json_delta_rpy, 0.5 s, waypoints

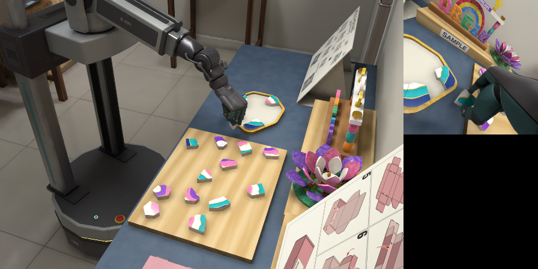R 635 34 867, -1 -1 -100, 100 -2 -1, 10, tips 15 24 122, 15 66 123, 7 32 71, -8 28 65, -17 31 57. Base. Camera 1160 -957 1682, -44 65 -62, 83 56 0

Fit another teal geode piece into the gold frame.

{"arm": {"position": {"x": -15.4, "y": 140.0, "z": 0.4}, "rotation": {"roll": 0.2, "pitch": -0.5, "yaw": -40.4}, "grip": 0.00, "thumb": {"thumb_x": 1.0, "thumb_y": 14.1, "thumb_z": -3.8}, "index": {"index_x": 1.9, "index_y": -14.2, "index_z": -3.0}, "middle": {"middle_x": -0.1, "middle_y": -0.1, "middle_z": -0.3}, "ring": {"ring_x": -0.1, "ring_y": 0.1, "ring_z": -1.6}, "little": {"little_x": 0.5, "little_y": 0.0, "little_z": 0.7}}, "base": {"forward": 0.0, "left": 0.1, "turn_left": 0.0}}
